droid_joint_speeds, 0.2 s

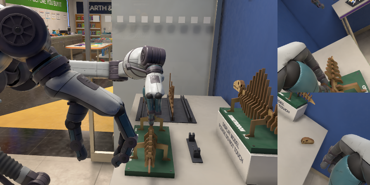R joints 123 87 -63 112 83 -79 24, 652 -519 249, 0 -1 -100, 100 0 0, 50, tips 22 23 153, 30 93 155, 6 94 154. L joints 119 24 -69 93 93 -66 -13, 750 -136 164, 1 -10 -100, -19 98 -10, 0, tips 21 -46 153, 25 -68 155, 9 -56 78. Torso joints 283. Base. Camera 754 -917 489, -6 96 -28, 100 7 1

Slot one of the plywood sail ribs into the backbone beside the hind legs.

[0.00, 0.00, 0.00, 0.00, 0.00, 0.00, 0.00, 0.58, 0.000, 0.000, 0.000, 0.000, 0.000, 0.000, 0.000, 0.000, 0.000, -0.03, 0.01, -0.01, 0.01, -0.02, 0.02, 0.00, 1.00, 0.000, 0.000, 0.000, 0.000, 0.000, 0.000, 0.000, 0.000, 0.000, 0.000, 0.000, 0.000, 0.00]
